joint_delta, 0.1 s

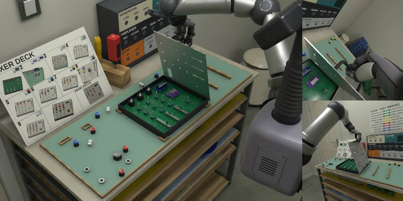R joints 144 33 32 81 -76 -101 119, 508 -315 280, 0 0 -100, -17 -99 0, 0, tips 13 36 103, 19 43 106, 4 42 103, -11 42 102. Torso joints 722. Base. Camera -32 743 970, 42 -65 -64, -84 -54 0

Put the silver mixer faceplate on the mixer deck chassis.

R485457510493534500529500t502512495i498491496m500499500r500498499 B500500500
